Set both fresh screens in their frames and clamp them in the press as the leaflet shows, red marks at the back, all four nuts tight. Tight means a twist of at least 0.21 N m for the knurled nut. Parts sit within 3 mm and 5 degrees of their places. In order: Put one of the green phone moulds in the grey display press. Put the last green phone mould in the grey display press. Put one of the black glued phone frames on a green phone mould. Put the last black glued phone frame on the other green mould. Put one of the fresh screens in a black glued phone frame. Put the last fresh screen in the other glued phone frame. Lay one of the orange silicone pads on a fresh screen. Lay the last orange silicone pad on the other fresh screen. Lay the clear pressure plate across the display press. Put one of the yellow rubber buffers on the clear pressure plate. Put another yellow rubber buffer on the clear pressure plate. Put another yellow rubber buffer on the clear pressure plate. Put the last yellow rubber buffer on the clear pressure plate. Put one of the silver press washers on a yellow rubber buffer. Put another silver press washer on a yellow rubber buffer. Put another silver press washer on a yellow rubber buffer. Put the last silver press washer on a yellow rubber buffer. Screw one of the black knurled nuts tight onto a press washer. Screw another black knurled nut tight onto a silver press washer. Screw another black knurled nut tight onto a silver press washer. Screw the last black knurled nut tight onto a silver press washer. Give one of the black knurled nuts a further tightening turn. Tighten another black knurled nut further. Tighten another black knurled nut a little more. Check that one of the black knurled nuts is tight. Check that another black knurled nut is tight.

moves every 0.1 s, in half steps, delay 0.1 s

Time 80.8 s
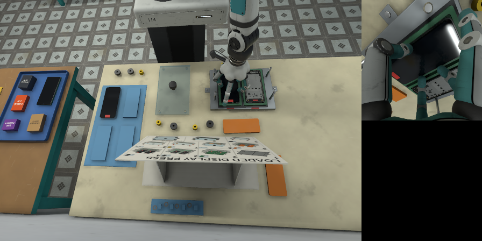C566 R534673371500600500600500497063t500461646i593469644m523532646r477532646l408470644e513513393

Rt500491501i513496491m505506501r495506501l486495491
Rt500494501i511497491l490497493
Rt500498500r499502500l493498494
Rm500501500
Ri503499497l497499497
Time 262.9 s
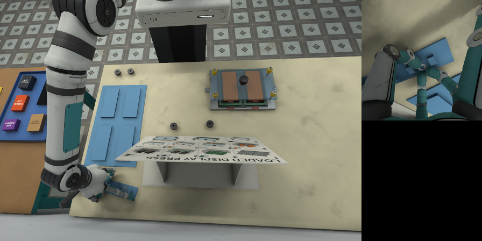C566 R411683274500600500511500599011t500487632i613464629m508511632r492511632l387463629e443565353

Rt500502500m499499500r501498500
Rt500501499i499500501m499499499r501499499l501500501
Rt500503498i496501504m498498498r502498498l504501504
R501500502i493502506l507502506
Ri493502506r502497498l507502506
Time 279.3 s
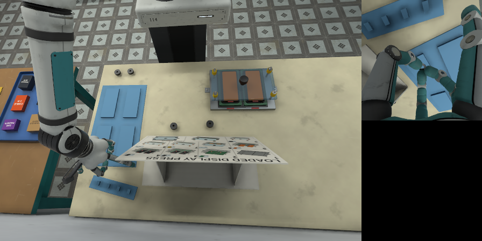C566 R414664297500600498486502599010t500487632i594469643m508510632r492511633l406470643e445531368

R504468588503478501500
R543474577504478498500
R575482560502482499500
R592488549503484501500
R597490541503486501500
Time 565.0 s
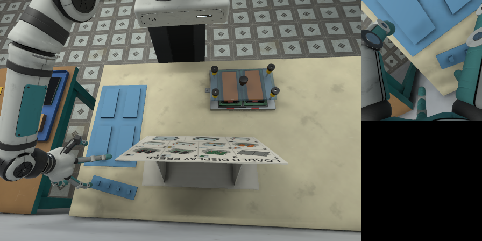C566 R392667288505599515492515401137t500424647i613463629m545562647r455562647l388463629e434560359

R500520500t500505500m493491500r506491500
R500520500t500505500m493491500r506491500
R502518499t500506500m494492500r506492500
R503518501t500507500m497496500r502497500
R501518502t500508500m498497500r502497500
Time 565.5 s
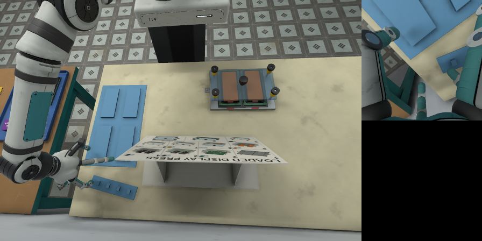C566 R392674287505599515492515401110t500435647i613463629m536549647r463550647l388463629e433565358

R501514502t500502500m500499500r500500499
R501512502t500503500i499500501m495494500r505494500l501501502
R501508502t500498500i500500499m499499500r501500500l499500500
R501504502t500502500r501499500
R501502502t500501500i501500499m501500500r500499500
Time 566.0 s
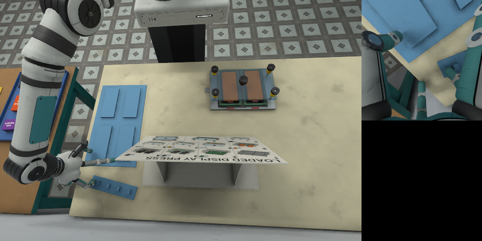C566 R392677287505599515492515401104t500437647i611464631m534547647r466548647l388464630e433567357

Rt500511499i500500499m495493499r506491499l502501502
Rt500500499i503499497m501501500r499500500l499500500
Rt500500499m501502500r499501500
Rt500498500r497504500
hold
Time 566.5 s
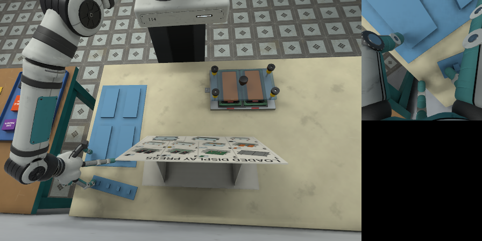C566 R392677287505599515492515401101t500441646i610464632m534547647r466547647l388464630e433567357

R503500501
R504500500i504499496
R506500499
R508498498
R512498496
R513498495
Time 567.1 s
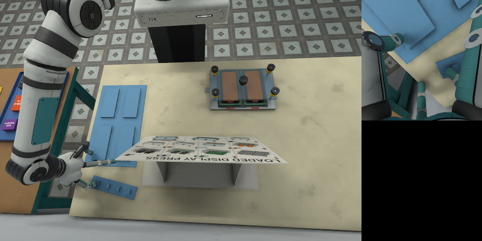C566 R393678286505599515492515401101t500441646i610465632m534547647r465547647l388464630e434568357

R518498495
R522498495
R528498494m501501500
R534498491
R540498486
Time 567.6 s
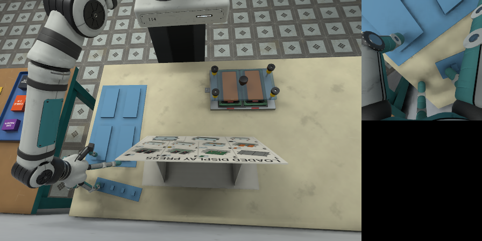C566 R399678284505599515492515401101t500441646i610465632m534547647r465547647l388464630e437567355

R543498484500502500500m502501500
R545498483
R547498482
R547498482m502501500
R548498479
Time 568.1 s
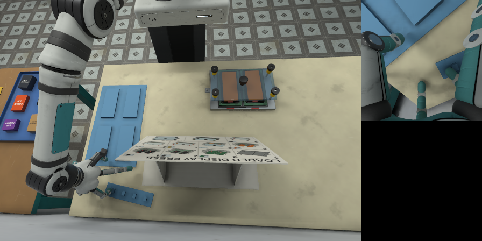C566 R413678278505599515491515402102t500441646i610465632m535547646r465547647l388464630e443567353

R548498479500502500500
R546498480
R540498481499502498500
R536498483
R532498488499502498500m499500500
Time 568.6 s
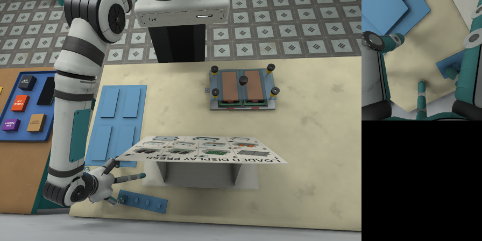C566 R424678272505599514489515402102t500441646i610465632m535548647r465547647l388464630e448569350

R528498489
R521498493500502500500
R515498494500502500500
R510498497
hold
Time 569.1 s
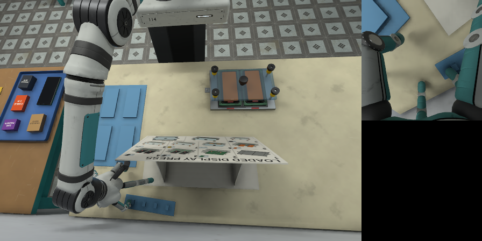C566 R430678270506599514488515402101t500441646i610465632m534548646r465547647l388464630e451570349

Rm501500500
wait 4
R499498503
hold
Rm501500500
hold
hold
R506498499499502498500
R511498494
R514498492500502500500
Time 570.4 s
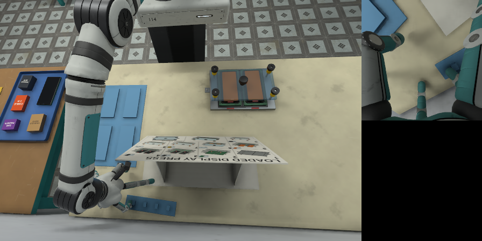C566 R430678269507599514487515402102t500441646i610465632m535548646r465547647l388464630e451571349

R520498494500504500500
R524498494
R525498496502504499500
R528496497502506499500
R531496499502506499500
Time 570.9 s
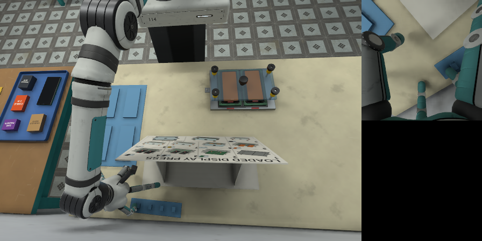C566 R437678267508599515483516403101t500441646i610465632m535547646r465547647l388464630e454572348

R534496500502506499500
R532498501504508498500
R530498502504508498500
R530498502502506499500
R529496503502504499500
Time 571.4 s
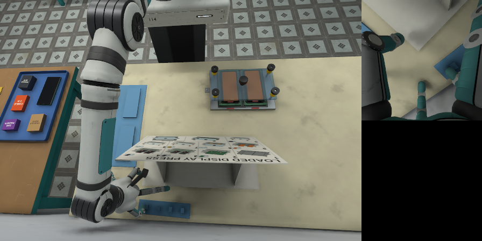C566 R445677267509598516477518404102t500441646i610465632m535547646r465547647l388464630e458572347

R524496503502504499500
R520498503
R517498502501502502500
R512498501
R507498501
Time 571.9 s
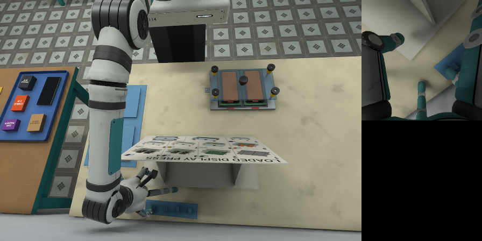C566 R451677267509598517474519405102t500441646i610465632m535547646r465547647l388464630e461571347

R502498504
hold
hold
hold
R496498502
R492496502
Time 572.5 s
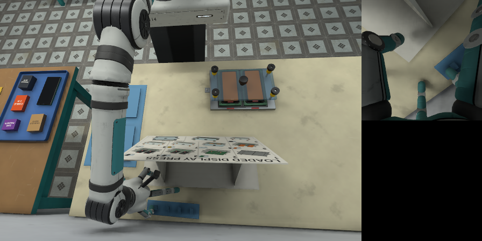C566 R451677267509598517474519405102t500441646i610465632m535547646r465547647l388464630e461571347

R486496503
R481496503499498498500
R474498502499496498500
R468498504497494499500
R462498505496492500500
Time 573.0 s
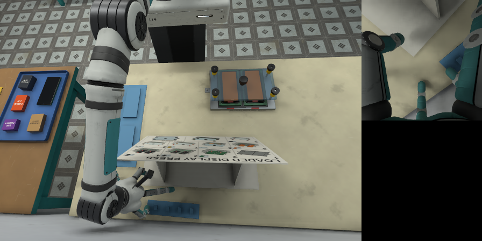C566 R446677267510598517477519404102t500441646i610465632m535547646r465547647l388464630e458572347

R456496503496490502500
R451498506496490502500
R446498509496490502500
R439494512496490502500
R436490516496490502500
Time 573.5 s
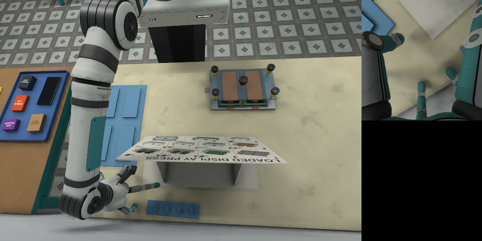C566 R432677268507599514486515402102t500441646i610465632m535547646r465547647l388464630e452572349

R433484522499494503500
R432478529501496502500
R428470536501496502500
R428460543
R432452552500498500500
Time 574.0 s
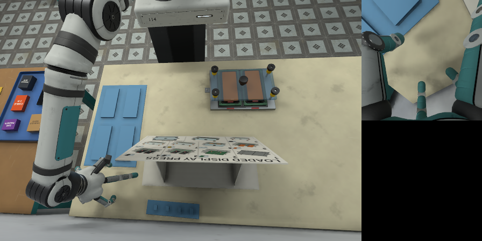C566 R412670276505599514490515402102t500441646i610465632m535547646r465547647l388464630e443564353

R438446558
R446444560
R453444561
R462448556
R474456548
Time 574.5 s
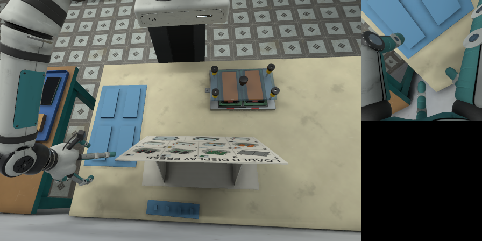C566 R398656291505599514491514401102t500441646i610465632m535547646r465547647l388464630e437546362

R484466538
R491476525
R496488514
hold
R502498504
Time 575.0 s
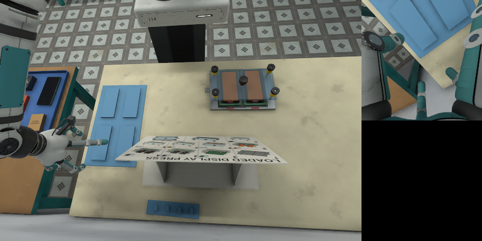C566 R395651297505599514491515401102t500441646i610465632m535547646r465547647l388464630e436540366

hold
hold
hold
hold
hold
